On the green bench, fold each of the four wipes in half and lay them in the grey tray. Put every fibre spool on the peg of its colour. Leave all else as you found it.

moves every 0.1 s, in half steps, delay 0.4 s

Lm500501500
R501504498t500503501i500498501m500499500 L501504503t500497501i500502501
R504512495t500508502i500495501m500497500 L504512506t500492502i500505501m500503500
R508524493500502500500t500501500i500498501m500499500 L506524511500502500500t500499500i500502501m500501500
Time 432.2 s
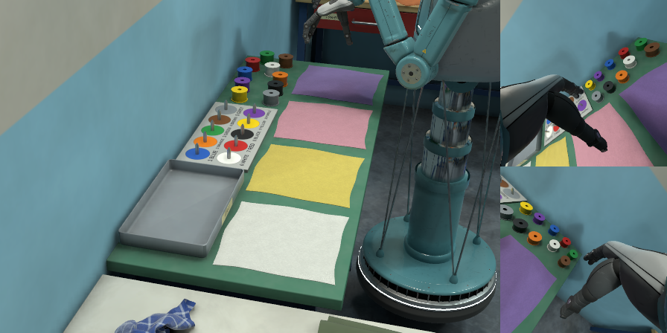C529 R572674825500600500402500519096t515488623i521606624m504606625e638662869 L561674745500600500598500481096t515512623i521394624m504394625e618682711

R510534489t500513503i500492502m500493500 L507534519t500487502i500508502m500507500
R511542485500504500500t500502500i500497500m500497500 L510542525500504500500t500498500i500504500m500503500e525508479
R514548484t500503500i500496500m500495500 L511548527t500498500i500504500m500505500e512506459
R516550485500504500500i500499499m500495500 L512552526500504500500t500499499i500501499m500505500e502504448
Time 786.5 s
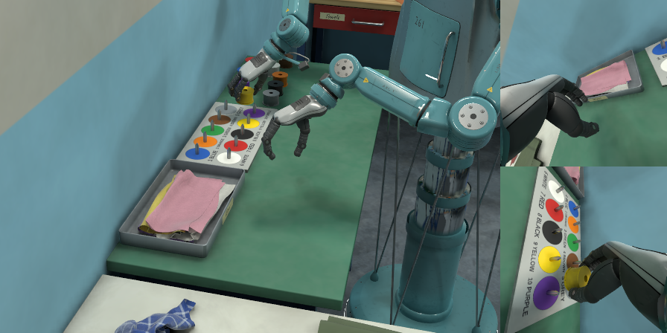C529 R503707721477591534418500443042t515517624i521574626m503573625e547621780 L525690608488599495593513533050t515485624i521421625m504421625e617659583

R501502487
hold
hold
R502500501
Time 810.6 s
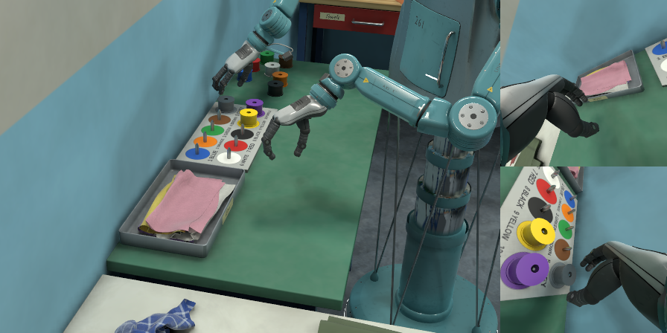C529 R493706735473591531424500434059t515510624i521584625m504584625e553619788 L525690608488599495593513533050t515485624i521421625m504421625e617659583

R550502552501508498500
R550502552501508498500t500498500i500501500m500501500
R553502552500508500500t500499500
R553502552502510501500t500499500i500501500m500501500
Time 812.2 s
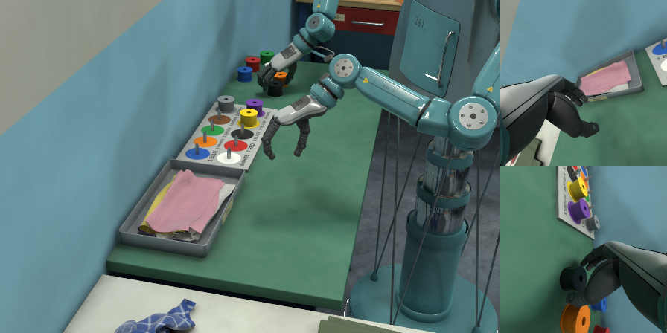C529 R526719768479591535413500450064t515507624i521586626m504586625e575617805 L525690608488599495593513533050t515485624i521421625m504421625e617659583

Rt500502500i500498500m500497500
Rt500505500i500495500m500495500
Rm500495500
Rt500504500i500495500m500495500
Rt500504500i500495500m500495500
Rt500504500i500495500m500495500
Rt500504500i500495500m500495500
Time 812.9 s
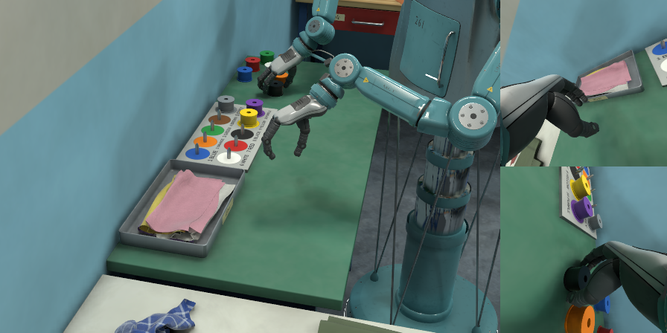C529 R526721768479591535413500450060t515509624i521584626m504584625e573618804 L525690608488599495593513533050t515485624i521421625m504421625e617659583

Rt500504500i500495500m500495500
Rt500499500i500498500m500495500
Rt500499500i499500500m500495500
Rt500504500i500497500m501500500
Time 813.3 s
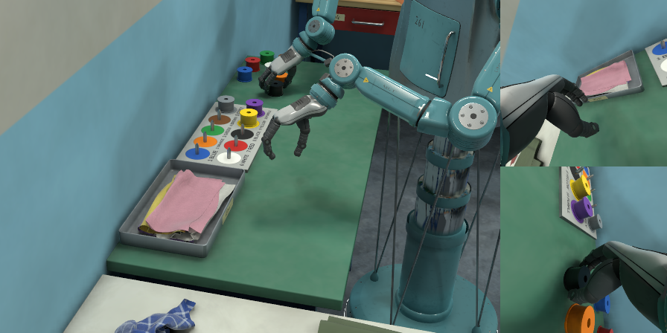C529 R526721768479591535413500450048t515514624i521578626m504577625e573618804 L525690608488599495593513533050t515485624i521421625m504421625e617659583

Rt501510499i500495499m500500499
Rt501513498i500493499m500499499
hold
Rt501511498i499492498m500496499
hold
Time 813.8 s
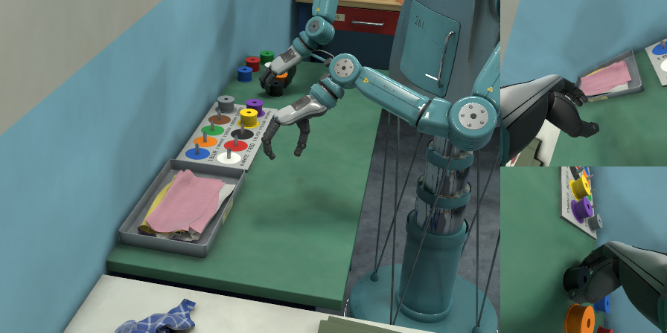C529 R526721768479591535413500450045t515514625i521575626m504572626e573618804 L525690608488599495593513533050t515485624i521421625m504421625e617659583

Rt500511499
R500498500
R500490500
R500480500
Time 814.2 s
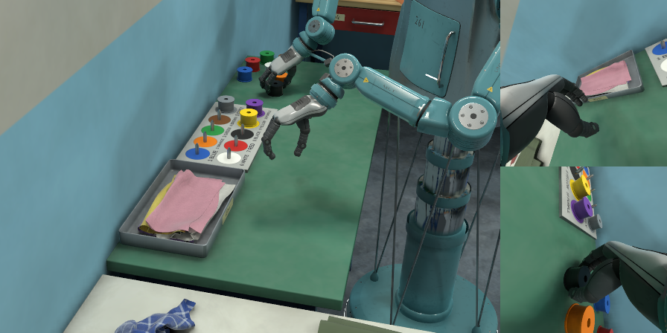C529 R526721768479591535413500450042t515517624i521575625m504574625e573618804 L525690608488599495593513533050t515485624i521421625m504421625e617659583

R500468500
R500458500
R499452493
R494450484
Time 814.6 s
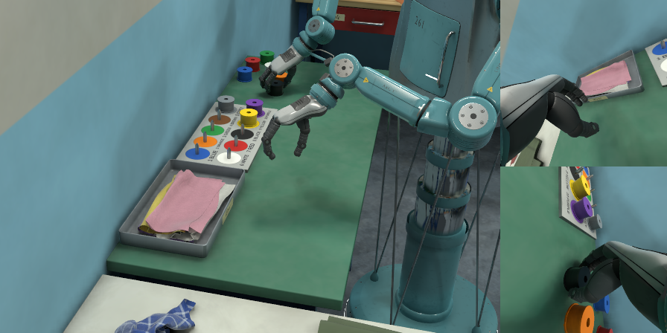C529 R526720768479591535413500450042t515516625i521574625m504573625e574617804 L525690608488599495593513533050t515485624i521421625m504421625e617659583

R488466464
R482484445
R477496432
R476498429
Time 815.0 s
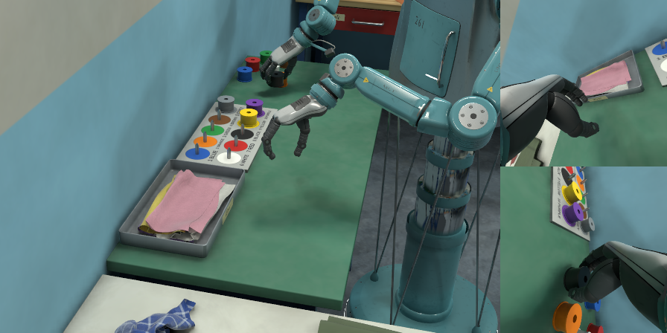C529 R526712768479591535413500450042t515516625i521574625m504573625e580614807 L525690608488599495593513533050t515485624i521421625m504421625e617659583

R476498429
R476498429
R477498427
R477500427
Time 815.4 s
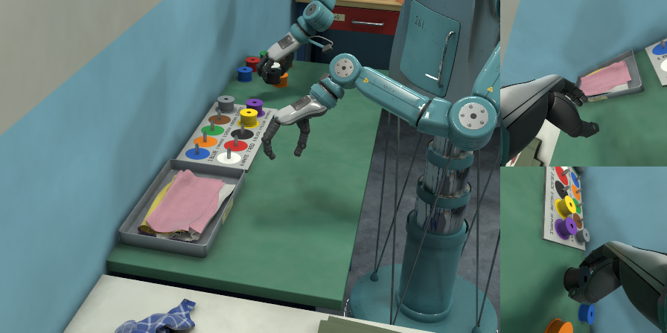C529 R522707757479591535413500450042t515516625i521574625m504573625e575615805 L525690608488599495593513534050t515485624i521421625m504421625e617659583

R476498429
R476498429
R476498429
R478498430
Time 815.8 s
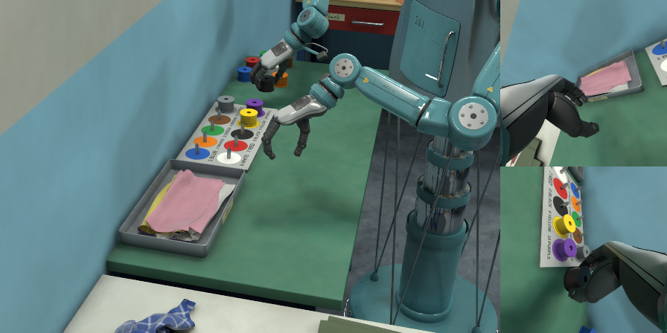C529 R517707742480591535413500450042t515516625i521574625m504573625e563621797 L525690608488599495593513533050t515485624i521421625m504421625e617659583

R478498430e457510440
R479498428
R477498427
R476498429
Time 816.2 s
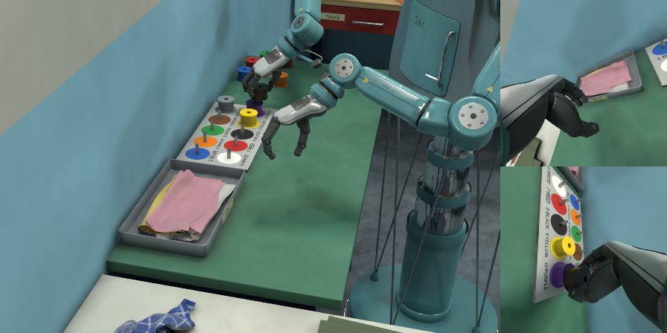C529 R512707727480591535413500450042t515516625i521574625m504573625e552626785 L525690608488599495593513533050t515485624i521421625m504421625e617659583

R477500432
R479502437
R483508448
R486512458
